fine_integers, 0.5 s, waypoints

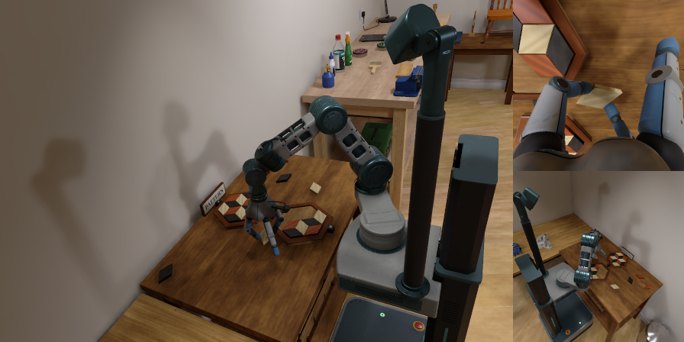R 439 96 65, 1 0 -100, 71 71 0, 39, tips 0 -28 157, 117 0 144, 0 30 158, -114 0 147. Base. Camera -120 911 968, 47 -70 -54, -87 -47 -16
43931,9624,6480,11977,28990,23,3917,0,-2824,15705,11709,0,14427,0,2993,15783,-11357,0,14650,0,0,0

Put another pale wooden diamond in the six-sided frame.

43487,-152,5439,8534,30158,-96,2468,0,-2545,15602,11723,0,14373,0,2526,15618,-11366,0,14642,10,0,-1
